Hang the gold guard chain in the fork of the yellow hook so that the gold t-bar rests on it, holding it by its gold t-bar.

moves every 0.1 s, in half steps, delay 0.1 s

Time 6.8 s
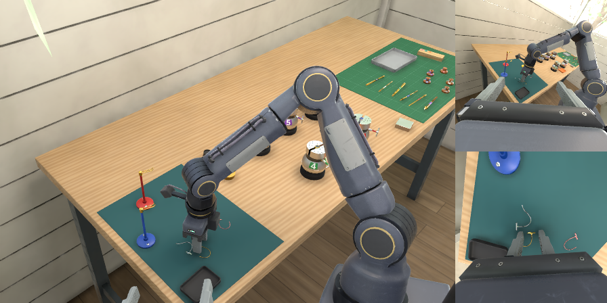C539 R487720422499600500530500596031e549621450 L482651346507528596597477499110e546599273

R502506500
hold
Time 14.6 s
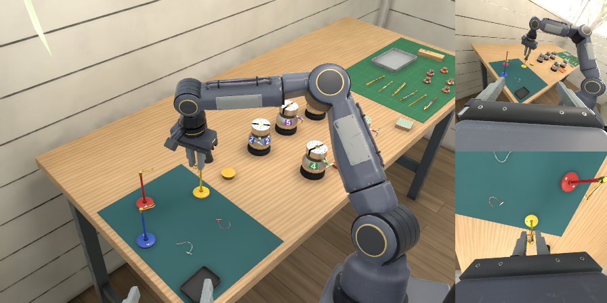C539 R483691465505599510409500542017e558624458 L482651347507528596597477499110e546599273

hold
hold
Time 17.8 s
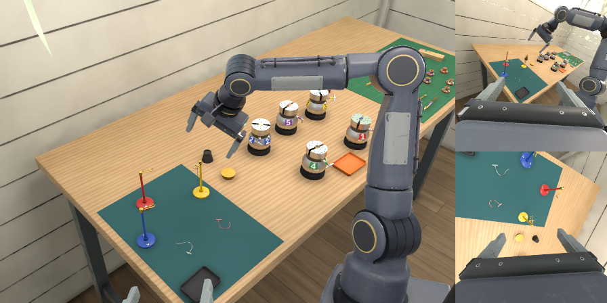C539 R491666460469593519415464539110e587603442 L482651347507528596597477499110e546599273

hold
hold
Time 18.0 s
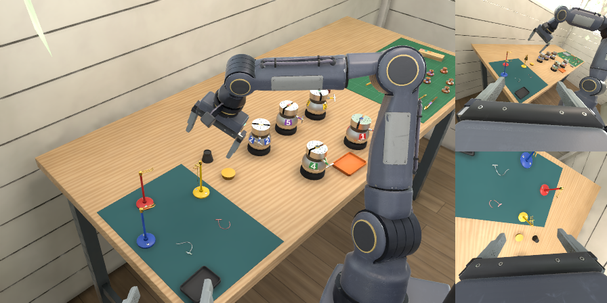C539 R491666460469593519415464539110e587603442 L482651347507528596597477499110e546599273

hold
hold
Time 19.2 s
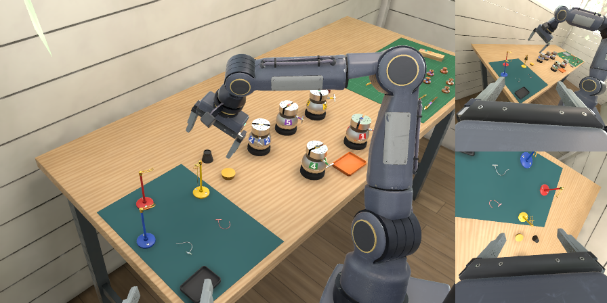C539 R491666460469593519415464539110e587603442 L482651347507528596597477499110e546599273

hold
hold
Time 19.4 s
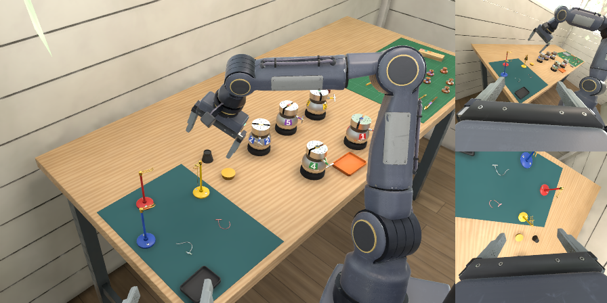C539 R491666460469593519415464539110e587603442 L482651347507527596597477499110e546599273

done
